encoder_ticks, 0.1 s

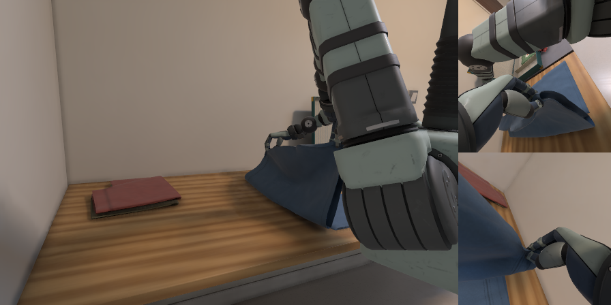R joints 120 26 -38 55 -68 -2 -9, 637 -407 920, 29 25 -92, 88 32 36, 0, tips 14 36 103, 19 46 107, 6 41 104, -11 38 102. L joints 156 -4 66 102 3 -31 -34, 280 -196 1032, 1 0 -100, 0 100 0, 0, tips 13 -36 102, 17 -46 105, 3 -47 105, -11 -42 102. Torso joints 610. Base. Camera 35 561 1156, 63 -74 -22, -75 -66 5
3416,2347,1613,2677,1276,2025,1948,0,14,36,103,19,46,107,6,41,104,-11,38,102,3824,2007,2804,3212,2079,1693,1663,0,13,-36,102,17,-46,105,3,-47,105,-11,-42,102,610,0,0,2048

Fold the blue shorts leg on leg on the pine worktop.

3417,2344,1612,2680,1277,2026,1947,0,18,67,84,16,20,94,4,32,99,-11,38,102,3824,2010,2803,3215,2078,1693,1662,0,17,-64,85,16,-27,95,4,-36,99,-10,-42,102,610,0,0,2048
